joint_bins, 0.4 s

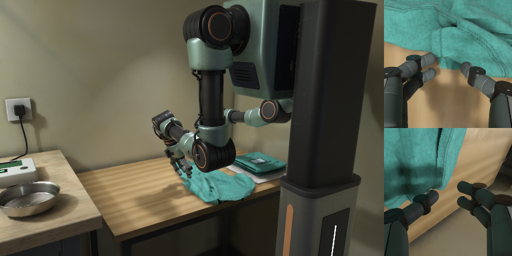R joints 28 -9 53 38 -72 -104, 586 11 69, 14 70 -70, -19 71 68, 24, tips 0 -21 145, 12 20 146, -12 20 146. L joints -4 -5 104 18 -97 8, 404 122 60, 4 -39 -92, -99 -10 0, 32, tips 0 25 146, 12 -24 147, -12 -24 147. Torso joints 786. Base. Camera -584 654 520, 84 -48 -24, -49 -87 1

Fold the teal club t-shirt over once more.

129 128 123 129 131 126 50 128 128 128 128 128 128 128 128 128 128 127 125 126 130 124 66 128 128 128 128 128 128 128 128 128 128 128 128 128
